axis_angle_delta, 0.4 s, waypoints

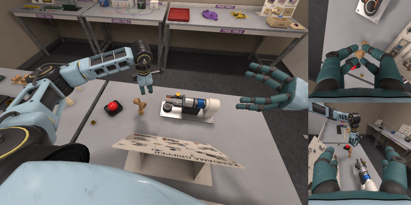R 455 -150 1223, 17 96 -20, 97 -13 21, 112, tips 19 -66 131, 19 66 131, -19 66 131, -19 -66 131. L 487 213 1031, 12 5 -99, -80 -59 -13, 7, tips 19 13 130, 19 -10 129, -19 -10 129, -19 9 129. Base. Camera 122 26 1481, 55 21 -81, 36 -93 0

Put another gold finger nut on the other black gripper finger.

right position: 0.0 0.1 0.0; rotation: -0.82 -0.40 -0.40 0.1
left position: -9.2 13.5 -3.7; rotation: -0.17 -0.03 0.98 15.5; gripper: 1.3; thumb: 0.0 0.2 0.1; index: 0.0 -0.4 0.2; middle: 0.0 -0.5 0.2; ring: 0.0 0.6 0.2
base: 0.0 0.0 0.0
